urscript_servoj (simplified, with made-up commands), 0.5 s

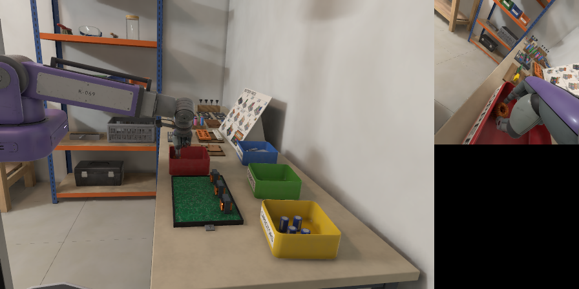R joints 0 80 23 38 -78 -91, 544 109 45, 0 0 -100, 12 99 0, 11, tips 15 25 123, 16 70 123, 7 32 71, -8 29 65, -17 31 57. Torso joints 687. Base. Camera 372 -958 417, 28 92 -28, 96 -28 6
servoj([0.0075, 1.3885, 0.023, 0.6580, -1.3558, -1.5957])
rq_move(224)
set_thumb([0.015, 0.025, 0.123])
set_index([0.016, 0.070, 0.123])
set_middle([0.007, 0.032, 0.071])
set_ring([-0.008, 0.029, 0.065])
set_little([-0.017, 0.031, 0.057])
set_torso([0.687])
set_base([0.000, 0.000, 0.0000])

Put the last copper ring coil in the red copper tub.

servoj([0.0458, 1.4747, 0.027, 0.6489, -1.4473, -1.5731])
rq_move(178)
set_thumb([0.015, 0.014, 0.122])
set_index([0.015, 0.083, 0.123])
set_middle([0.007, 0.034, 0.080])
set_ring([-0.008, 0.031, 0.074])
set_little([-0.017, 0.031, 0.065])
